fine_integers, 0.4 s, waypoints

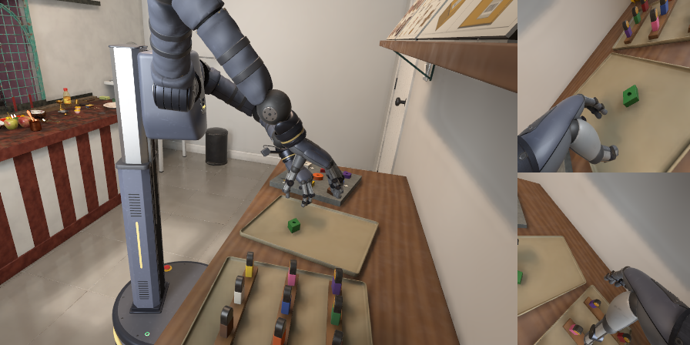R 421 -452 262, 0 0 -100, 100 0 0, 96, tips 15 -12 123, 21 106 124, 4 106 125, -13 107 122, -28 104 102. L 459 -124 67, -1 0 -100, -67 74 1, 61, tips 15 -9 124, 23 -84 125, 6 -84 125, -10 -40 66, -22 -39 60. Base. Camera 237 -1157 597, 7 92 -39, 100 -6 5
42118,-45156,26234,-22218,-22207,9,9600,1493,-1204,12306,2112,10564,12424,394,10632,12533,-1255,10668,12163,-2815,10435,10223,45935,-12426,6748,11271,-29258,-72,6053,1487,-860,12442,2341,-8412,12544,611,-8414,12539,-992,-3993,6564,-2150,-3892,5960,0,0,0

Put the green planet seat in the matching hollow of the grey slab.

42109,-45124,26258,-22215,-22209,-3,9600,1492,-1200,12307,2113,10562,12425,393,10631,12533,-1256,10666,12164,-2816,10434,10224,44060,-22114,5831,10223,-29696,18,6100,1494,-787,12442,2339,-8431,12544,608,-8432,12542,-993,-3996,6580,-2083,-3948,5894,1,0,-1
